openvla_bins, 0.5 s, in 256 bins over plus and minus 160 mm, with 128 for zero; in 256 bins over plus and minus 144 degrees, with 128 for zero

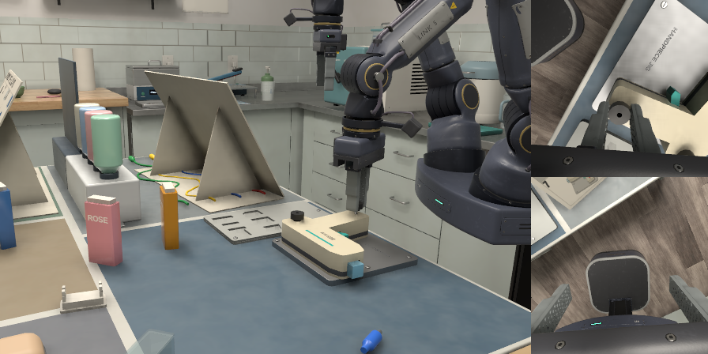R 140 -223 1204, -2 97 26, -5 -26 96, 110. L 163 45 908, -2 97 26, -57 20 -79, 23. Base. Camera 1195, 2 -97 -26

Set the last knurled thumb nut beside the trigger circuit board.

128 128 128 128 128 128 255 128 130 129 128 143 132 38 128 128 128
